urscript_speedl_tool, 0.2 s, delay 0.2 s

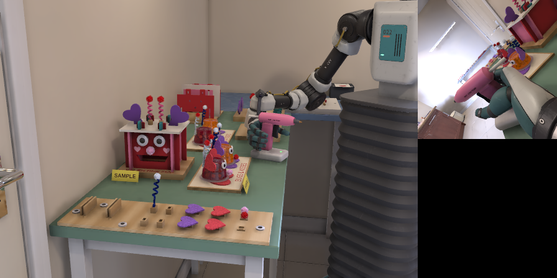R 203 352 1325, 61 7 -79, -79 -3 -61, 78, tips 15 1 124, 21 94 126, 4 93 125, -12 93 121, -28 95 107. Base. Camera 434, 0 27 96, 100 0 0

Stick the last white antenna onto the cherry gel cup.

speedl(in_tool([0.003, 0.000, 0.001, 0.00, 0.00, 0.00]), a=5)
rq_move(63)
set_thumb([0.000, -0.013, -0.002])
set_index([0.005, -0.004, -0.002])
set_middle([0.000, 0.002, 0.000])
set_ring([0.000, 0.000, 0.000])
set_little([0.000, 0.000, 0.000])
set_base([0.000, 0.000, 0.00])
